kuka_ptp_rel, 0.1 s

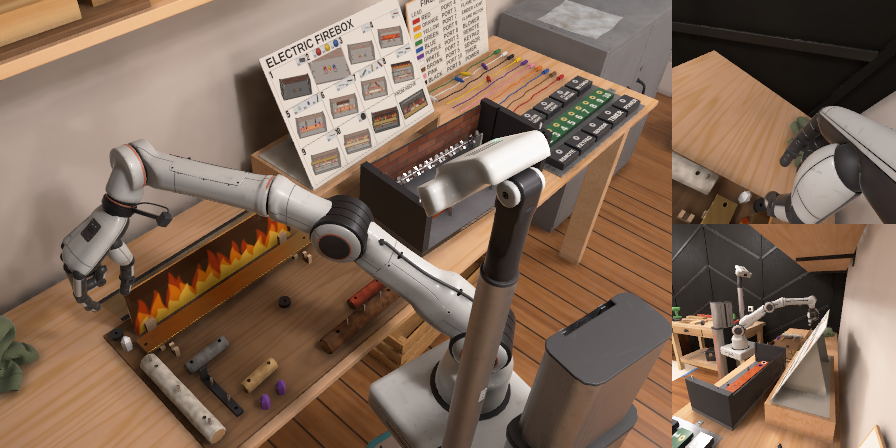R joints -41 48 40 6 88 -87, 546 584 187, 0 0 -100, -15 99 0, 25, tips 22 34 176, 21 99 178, 9 62 105, -14 57 94, -30 55 84. Torso joints 411. Base. Camera -438 666 1199, 61 -40 -68, -54 -84 0

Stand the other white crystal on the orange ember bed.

PTP_REL {A1 -0.05, A2 -0.15, A3 2.93, A4 1.66, A5 -2.98, A6 -0.47}
GRIP(24.7)
